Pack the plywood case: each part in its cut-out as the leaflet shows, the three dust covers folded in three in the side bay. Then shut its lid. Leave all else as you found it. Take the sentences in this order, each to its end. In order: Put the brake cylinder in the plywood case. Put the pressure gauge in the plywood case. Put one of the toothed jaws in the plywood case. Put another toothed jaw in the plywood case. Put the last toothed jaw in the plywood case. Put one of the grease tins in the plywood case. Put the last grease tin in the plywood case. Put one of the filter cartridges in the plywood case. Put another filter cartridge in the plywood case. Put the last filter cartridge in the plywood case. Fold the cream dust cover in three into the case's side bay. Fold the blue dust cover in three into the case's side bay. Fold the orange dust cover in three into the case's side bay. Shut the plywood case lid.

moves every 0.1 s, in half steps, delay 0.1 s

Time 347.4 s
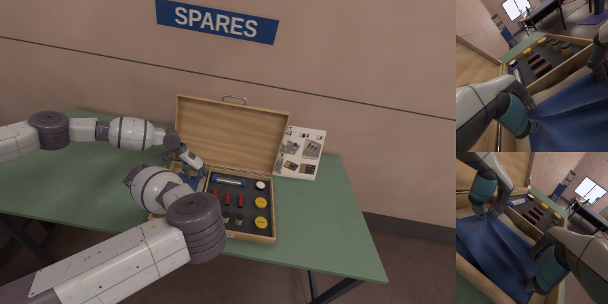C542 R466723389501600500600499505046t521525653i530591655m506591654e498611309 L483722438500600500401500513025t521465653i529420655m506419654e354642410

R507500500 L506500499
R507500500 L506500499
R507500500 L506500499
R507500500
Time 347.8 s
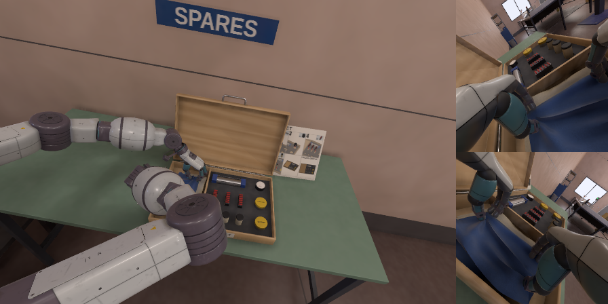C542 R467723389501600500600499505046t521525653i530591655m506591654e499611308 L484722438500600500401500512025t521465653i529420655m506419654e355642409

R507500500
R507500500
R507500500
R507500500
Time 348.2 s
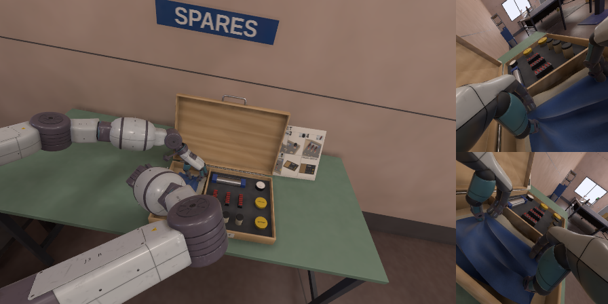C542 R469723389501600500600499505046t521525653i530591655m506591654e499611307 L484722438500600500401500512025t521465653i529420655m506419654e355642409

hold
hold
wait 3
R503488500 L502488501
R504476501e503480492 L503476500
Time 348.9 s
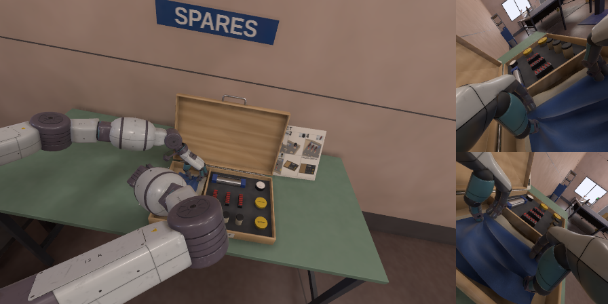C542 R470723389501600500600499505046t521525653i530591655m506591654e499611307 L484722438500600500401500512025t521465653i529420655m506419654e355642409

R504462501e503472490 L503462500
R501458498e504470488 L504458498
R501452498 L504452501
R502458497 L503458500e500474507
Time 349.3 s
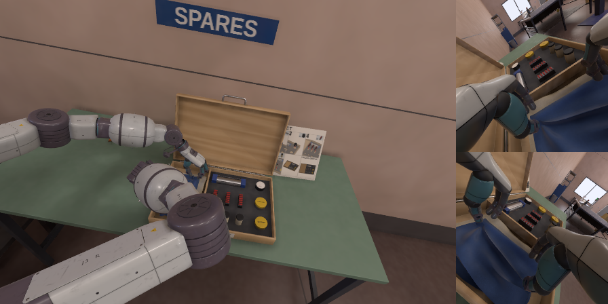C542 R471716389501600501600499505046t521525653i530591655m506591654e500606305 L485714438500600500401500513025t521465653i529420655m506419654e355638410

R504472501 L502470501e498478506
Le500490503
R500502500
hold
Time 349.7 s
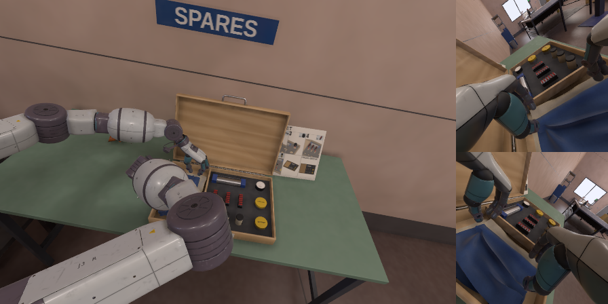C542 R471710389501600500600499505046t521525653i530591655m506591654e501603303 L485709438500600500401500513025t521465653i529420655m506419654e355634411

R498500499500500503500t500502500i500499500m500498500
R493508500500500507500t500506500i500495500m500495500
R487514501501500513500t500509500i500492500m500492500
R483520500500502517500t500511500i500490500m500490500
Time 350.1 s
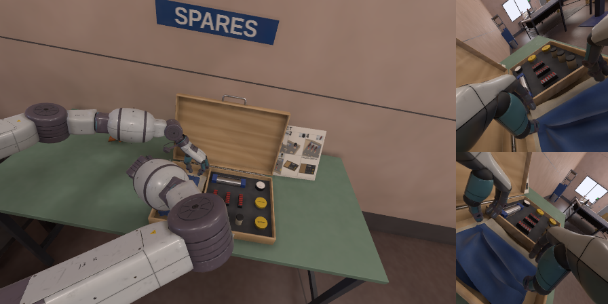C542 R470711389497600500600503505039t521528653i530588655m506588654e501605302 L485709438500600500401500513025t521465653i529420655m506419654e355634411

R484520498500502517500t500510500i500489500m500489500
R486520499500502517500t500502499i500497499m500499499
R483518500500500517500t501514496i500490497m500495498e505514494
R483518500500500517500t500499500i500498500m500498500e504512495
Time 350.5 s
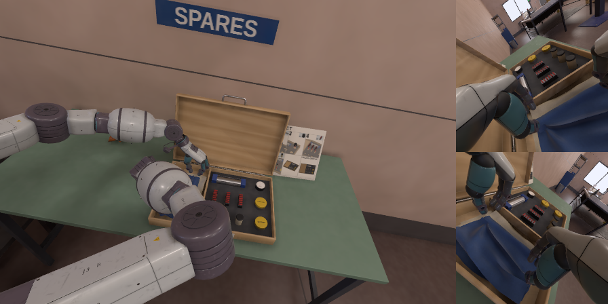C542 R466716389485599500599515503020t521538652i530578654m506579654e503608300 L486709438500600500401500513025t521465653i529420655m506419654e355634411

R486520499498502516500t500499501 L500500500
R493524500499502512500t500496501i500503501m500501500
R498530499t501513496i500492497m500496498
R500524500t500499501i500500501m500499501
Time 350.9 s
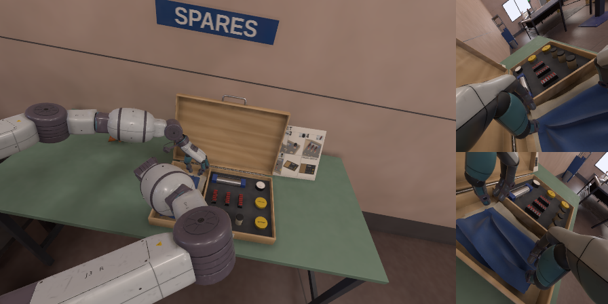C542 R463720388476597499597525502016t522540652i530576654m506577654e504612300 L486709438500600500401500513025t521465653i529420655m506419654e355634411

R500514500t500498501i500502501m500501501
R500508500t500504500i500498500m500499500
R500508500t501513496i499491497m500495498
Rt501510497i500493498m500496499
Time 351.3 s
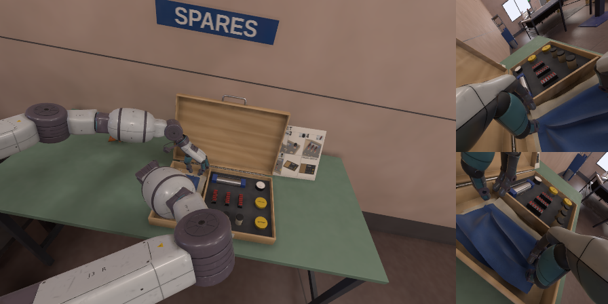C542 R463723388475597499597525502012t522542652i530575654m506576654e504613300 L486709438500600500401500513025t521465653i529420655m506419654e355634411

Rt500502500i500498500
Rt499496502i500502501m500501501
Rt499495502i500502501
hold
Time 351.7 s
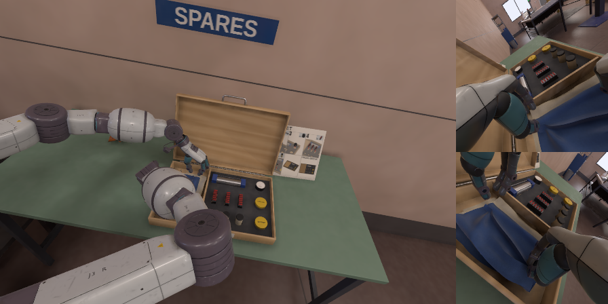C542 R463724389475597499597525502001t522549651i530569653m506572653e504614300 L486709438500600500401500513025t521465653i529420655m506419654e355634411

Rt500497501
Rt500497501i500501501
hold
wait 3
R503504500i500501500
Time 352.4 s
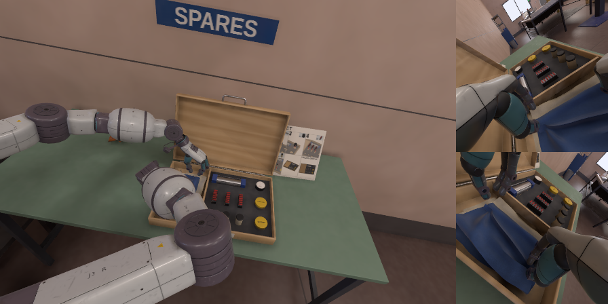C542 R463724388475597499597525503006t521545653i530571654m506572654e504614300 L486709438500600500401500513025t521465653i529420655m506419654e355634411

R506508499
hold
Rt500499500
hold
